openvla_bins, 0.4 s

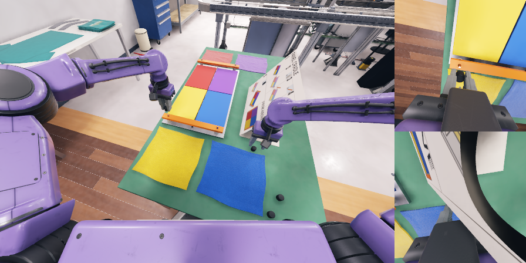R 266 56 582, 0 58 81, 95 25 -18, 43. L -148 -118 632, 0 58 81, 95 25 -18, 21. Base. Head 0 54. Camera 562, 0 -58 -81

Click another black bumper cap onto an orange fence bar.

128 130 132 128 128 128 117 128 130 130 128 128 128 0 128 128 128 128 128
